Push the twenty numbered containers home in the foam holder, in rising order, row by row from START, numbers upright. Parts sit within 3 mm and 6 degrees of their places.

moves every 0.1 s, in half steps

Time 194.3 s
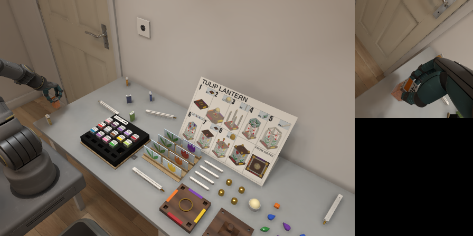C541 R363680488499600498542503591022t513521604i518555605m503556605e363587400

R628458438477446507500
R639480457478442505500
R649492470479440504500
R662496469483438502500
R673498455489438501500
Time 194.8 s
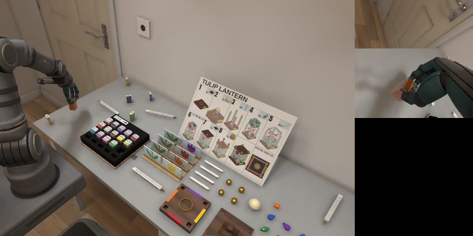C541 R391675477499598482504518598022t513521604i518555605m503556605e389578396

R675498442494440501500
R671498426499444502500
R665498414503446500500
R656498396506448502500
R646500383509448502500
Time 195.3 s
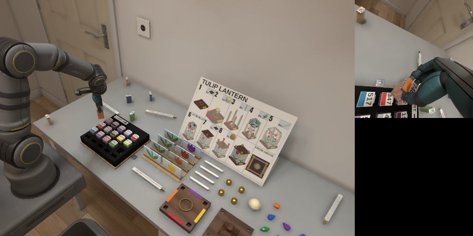C541 R425674462506598482466519592022t513521604i518555605m503556605e401578393

R629500365511448506500
R611500353512446507500
R584504342515444510500
R560510343517442514500
R541520377514450514500
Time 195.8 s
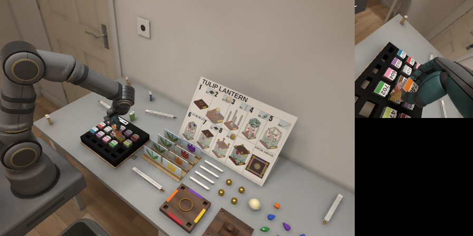C541 R446675433505600494433508574022t513521604i518555605m503556605e410579388

R531528422510460513500
R521526463507476508500
R513516487502486504500
R505506497
hold
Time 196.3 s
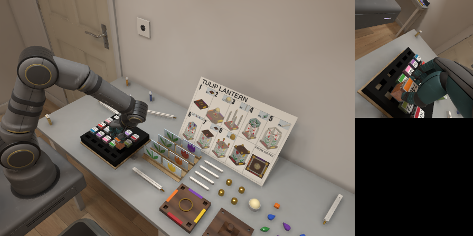C541 R450679423500600500420500561022t513521604i518555605m503556605e417582389

hold
hold
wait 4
R499512502
R497524500
R497530500
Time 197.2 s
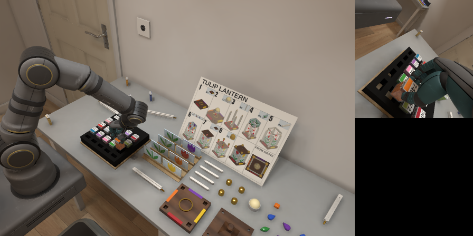C541 R450681423500600500420500560022t513521604i518555605m503556605e418582390

R500526500
R500520500
R500520500
R500526500
R500534500
